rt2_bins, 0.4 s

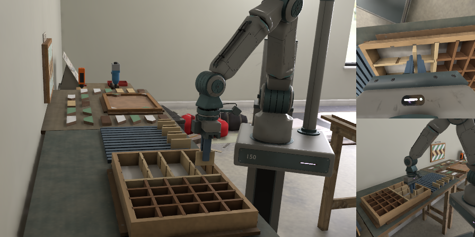R 427 -203 84, 0 -1 -100, 89 46 0, 8. Base. Camera 1538 -55 502, -94 -20 -26, -22 97 5

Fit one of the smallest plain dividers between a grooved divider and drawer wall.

0 128 129 122 129 129 126 255 128 128 128
